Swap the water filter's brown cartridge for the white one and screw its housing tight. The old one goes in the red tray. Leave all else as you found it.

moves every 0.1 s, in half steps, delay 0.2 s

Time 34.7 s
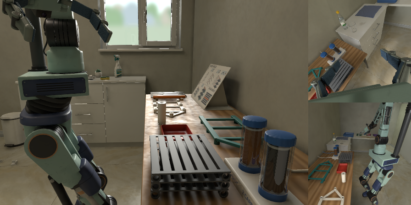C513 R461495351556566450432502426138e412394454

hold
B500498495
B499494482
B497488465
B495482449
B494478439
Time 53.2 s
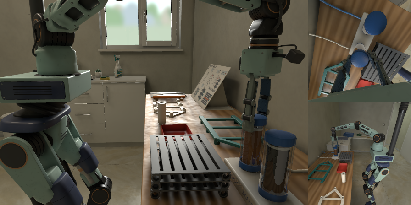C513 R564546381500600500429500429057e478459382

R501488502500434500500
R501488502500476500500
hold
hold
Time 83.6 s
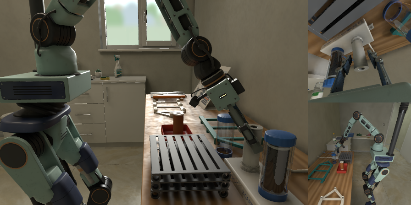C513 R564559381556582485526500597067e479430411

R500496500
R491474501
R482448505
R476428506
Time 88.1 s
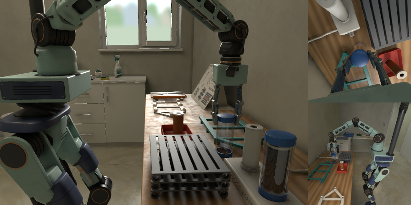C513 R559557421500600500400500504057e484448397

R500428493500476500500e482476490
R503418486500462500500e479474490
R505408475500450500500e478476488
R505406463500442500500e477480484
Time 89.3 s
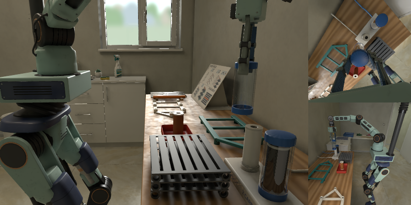C513 R562510396500600500451500413057e474440390

R509510448497466499500
R506530472497476499500e504524488
R502532489497488499500
R499524496500496500500
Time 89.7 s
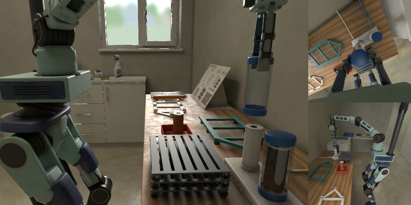C513 R564509382500600500479500402057e476445388

R500512500
hold
hold
hold
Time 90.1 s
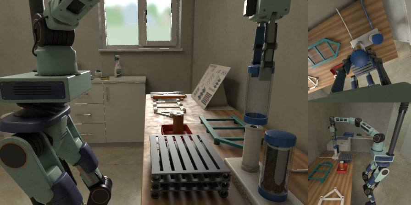C513 R564513381500600500483500402057e476448387

R498512501500496500500
R498526501500490500500
R500536500500490500500
R500544500500492500500
R500560500500492500500
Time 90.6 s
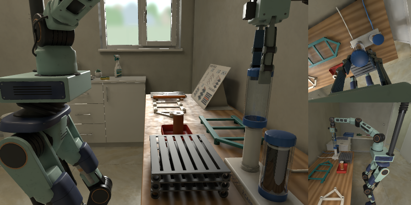C513 R564516381500600500486500401057e476449386

R501574502500492500500
R501576502e501536483
R500570500e500532486
R499556498e501524490
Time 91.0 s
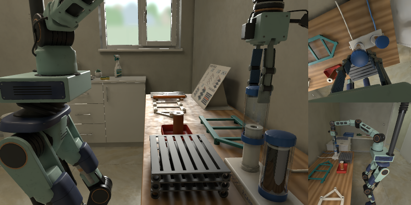C513 R564529381499600500492500400057e477453384

R500540500
R500526500
R500518500
R500514500
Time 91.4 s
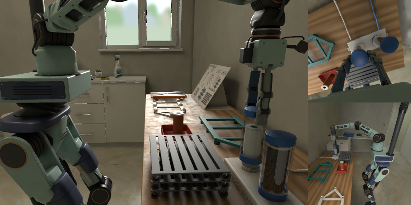C513 R564541381499600500493500400057e477459381

R498512501
R498508501
hold
hold
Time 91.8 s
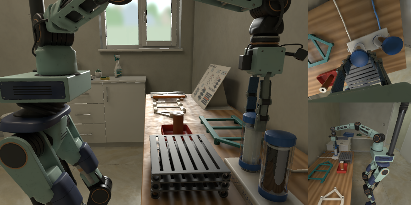C513 R564545382500600500493500400057e478461381

R502504499500546500500
R502504499500594500500
R501504502500616500500e502488506
R501504502500616500500
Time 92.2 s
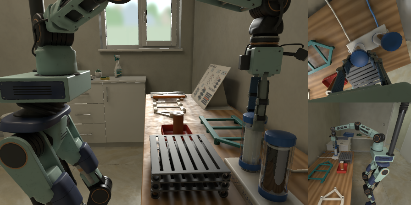C513 R564545382500600500470500405057e478460381

R503504501498616501500
R503504501498616501500
R504502502498616501500e506490513
R504502502498616501500
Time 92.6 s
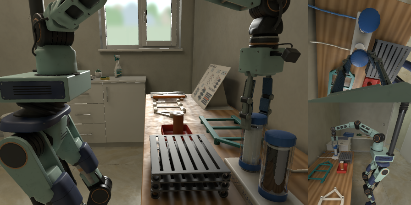C513 R564545382500600500409500460057e478457383

R506502501499616503500
R506502501499616503500
R506502501498616501500
R506502501498616501500e508494516
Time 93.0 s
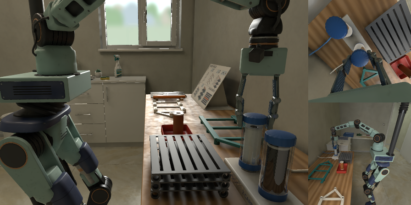C513 R564545382500600500410500543057e479454386

R504502499500614500500
R506502498500616500500
R506502498500614500500
R506502498500614500500
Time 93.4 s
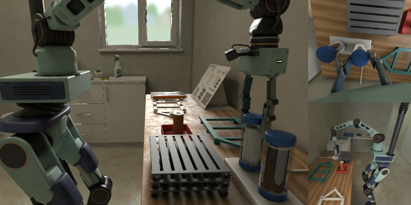C513 R564545382500600500473500596057e480451389

R505502497499616498500
R505502497497616499500e505490516
R505502497497614499500
R502502496498614501500
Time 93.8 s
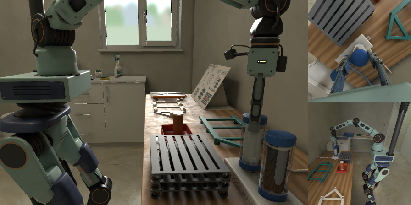C513 R564545382500600501555500584057e482448394

R502502496498616501500
R502502496497618502500
R502502496497618502500e510496522
R501502497497616502500
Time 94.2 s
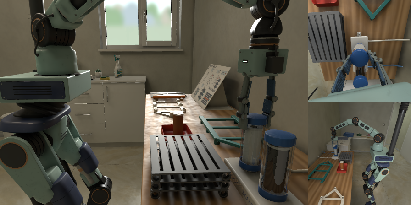C513 R564545382501600501599499514057e483446397

R501502497498616504500
R501504497498616504500
R501502497499614503500
R499502498499614503500e510500520
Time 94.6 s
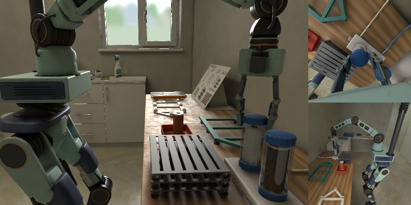C513 R564545382501600500575500434057e484444402

R499504498499616503500
R499504498499608503500
R499502498498568501500
hold
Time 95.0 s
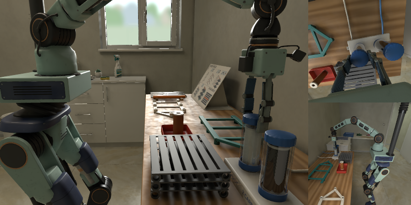C513 R564545382501600500491500400057e487443408

hold
hold
R499504498498500501512
hold
hold
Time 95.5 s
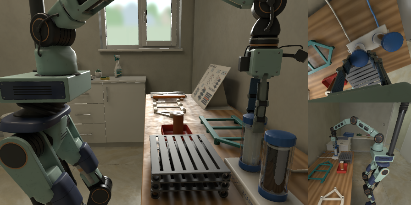C513 R564545382500600500481500402057e487443409

R501498502500500500500
R501498502
hold
R500500500500474500500
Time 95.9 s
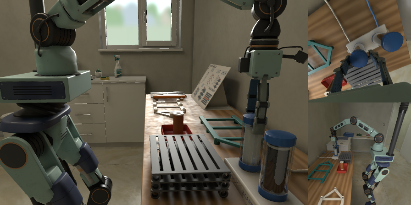C513 R564546381500600500481500402069e487443409

R501500502500428500500
R502500499502394499500
R502500499502384499500
R502500499500384500500
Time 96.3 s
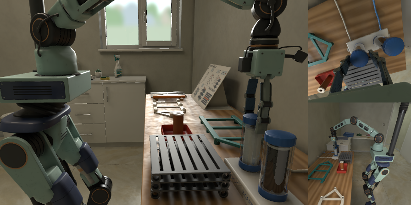C513 R564546382500600500505500400069e487444408

R501500502500382500500
R500500500502382499500
R499500498502382499500e489508469
R500500500502382499500
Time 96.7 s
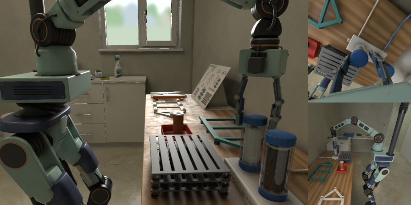C513 R564546382500600499579500439069e485444404

R500500500500382500500
R500498500500382500500
R500498500500384500500
R500500500502384499500e491512472
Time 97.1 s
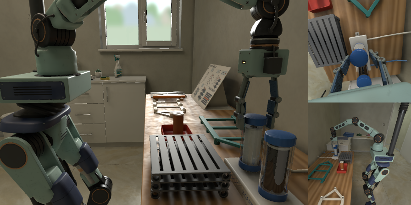C513 R564546381500600500597500523069e483446398

R500500500503384501500
R500500500500384500500
R501500502500384500500
R501500502500382500500
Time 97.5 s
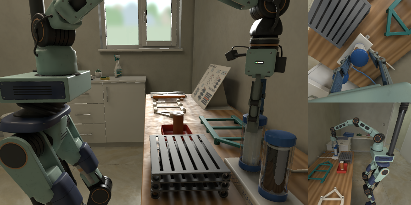C513 R564545381500600500544500590069e482448393

R501500497502384499500e493516478
R500500500502382499500
R500500500500382500500
R501500502500384500500
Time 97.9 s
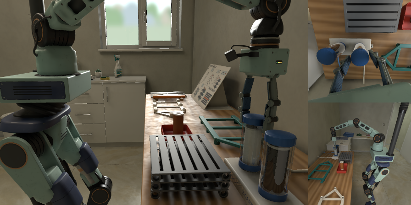C513 R564545381500600500460500592069e480451390

R500498500500384500500e494518480
R499500498502382499500
R500500500502384499500
R500500500500382500500
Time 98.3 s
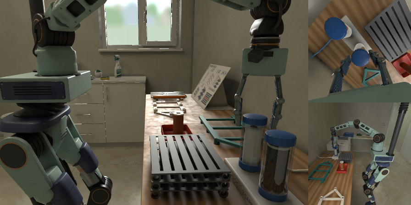C513 R564545381500600500404500527069e479454386

R501498502500382500500
R500500500502384499500
R500500500502384499500e496518486
R500500500500394500500
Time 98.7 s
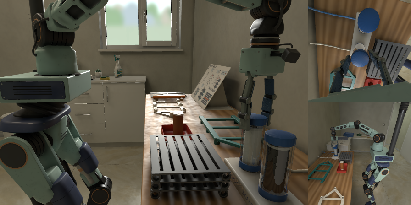C513 R564545382500600500418500443069e479457384

R500500500500412500500
R500500500500442500472
R499500498500474500500
R500500500
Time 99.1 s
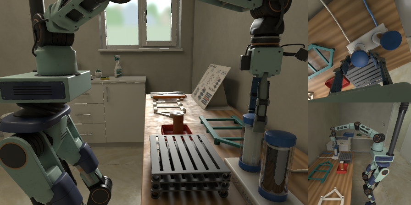C513 R564545382500600500481500402069e478460382

hold
hold
hold
hold
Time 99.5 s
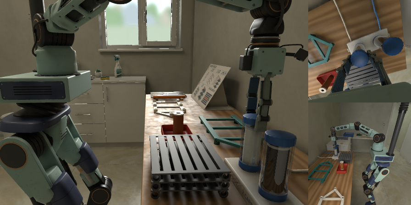C513 R564545382500600500493500400057e478460382

hold
R500500500500548500500e500498500
R500500500500594500500
R500502500500612500500
R500502500498612501500
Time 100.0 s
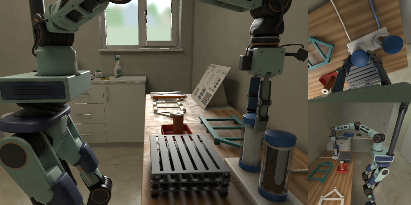C513 R564545382500600500479500402057e478460382

R500502500498614501500e505488511
R500502500498614501500
R501502502498616501500
R501502502499614503500e507490514
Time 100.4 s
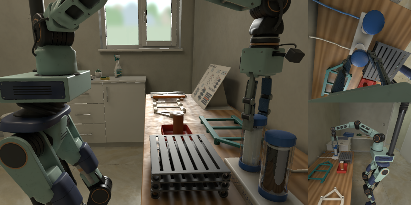C513 R564545381500600500413501450057e478457383

R501502502499614503500
R503502501499614503500
R504502502499614503500
R504502502499614503500e508494516
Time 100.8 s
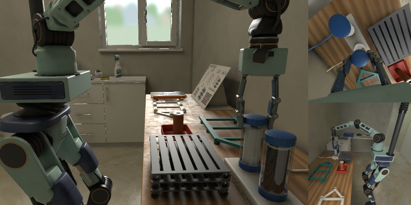C513 R564545381501600500406501533057e479453386

R503502501501614502500
R504502499500614500500
R504502499500614500500
R504502499500614500500
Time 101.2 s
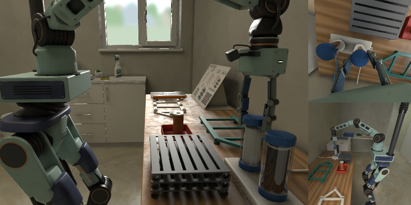C513 R564545381500600500464500593057e480450390

R504504499500612500500e505492516
R504504499497612499500
R503504498497616499500
R503504498498614501500
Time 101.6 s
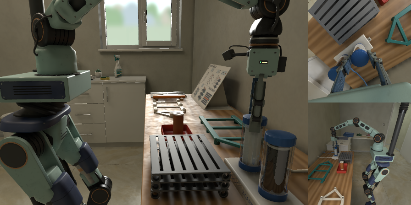C513 R564545382500600500545500589057e482448394

R503504498498614501500e508496519
R503504498497614502500
R502504496498614504500
R502504496498614504500
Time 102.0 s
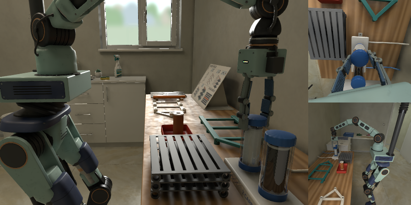C513 R564545382501600501597499523057e483445398

R502504496498612504500
R501504497499614503500e510502520
R499504496499616503500
R499504496499614503500
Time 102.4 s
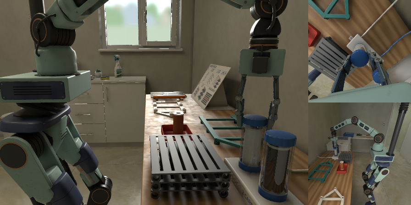C513 R564545382501600500575500434057e485444404

R499504496499614503500
R498504497499608503500
R499504498498568501500
R499504498498524501500
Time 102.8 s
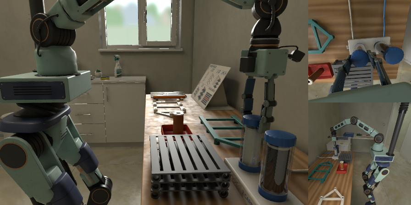C513 R564545382500600500510500401057e487444408

hold
hold
R499504498498500501513
hold
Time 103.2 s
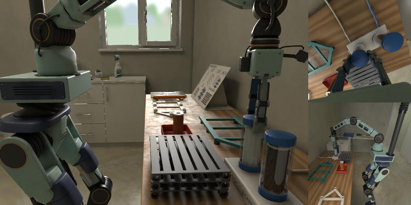C513 R564545382501600500480500402057e488444410

hold
hold
R498500501500472500500
R498500501500426500500
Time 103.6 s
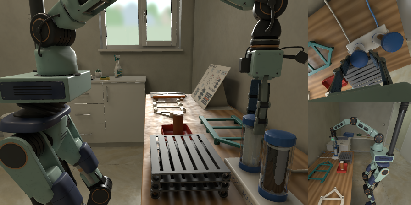C513 R564546381500600500480500402070e488444410

R500498500502394499500
R500498500502386499500
R500500500502382499500
R500500500500382500500e493506471
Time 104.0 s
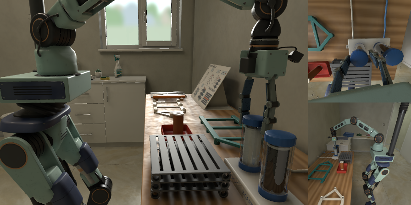C513 R564546381500600500537500407070e487444408

R500500500500384500500
R500500500502384499500
R501500502503384501500
R500500500500382500500
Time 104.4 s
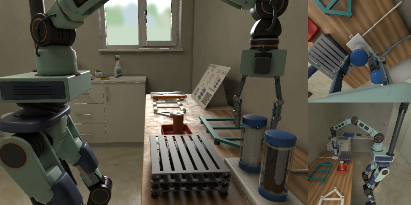C513 R564546381500600500595500468070e485444403

R500500500502384499500
R500500500502384499500e491512472
R502500499500382500500
R500500500500382500500
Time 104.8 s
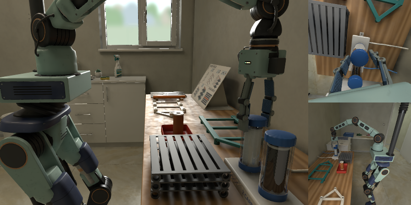C513 R564546382500600500585500553070e483446398

R501500502502384499500
R500500500502384499500
R500500500500384500500e492516477
R498500501500384500500
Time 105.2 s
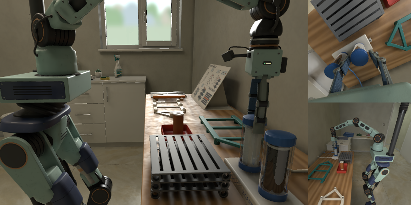C513 R564546381500600500513500599070e482448394

R500500500500384500500
R500500500500382500500
R501500502502384499500
R500500500502384499500
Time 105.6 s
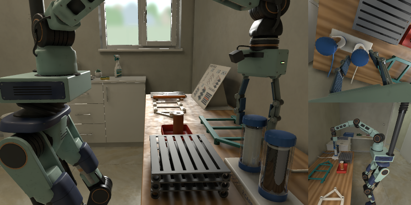C513 R564546382500600500432500573070e480451389

R499500498500384500500e495518482
R500502500500382500500
R502500499500382500500
R500500500502384499500
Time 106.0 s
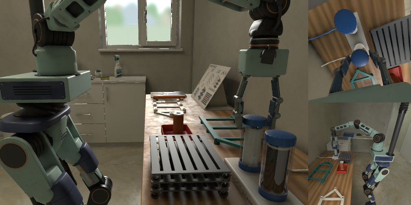C513 R564546382500600500400500495070e479454386

R501500502502382499500e496518486
R500500500500382500500
R500500500500394500500
R500498500500412500500
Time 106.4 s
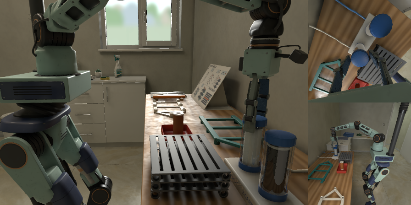C513 R564546381500600500440500420070e478458383

R500500500500442500472
R500502500502474499500
R500502500502494499500
R500500500
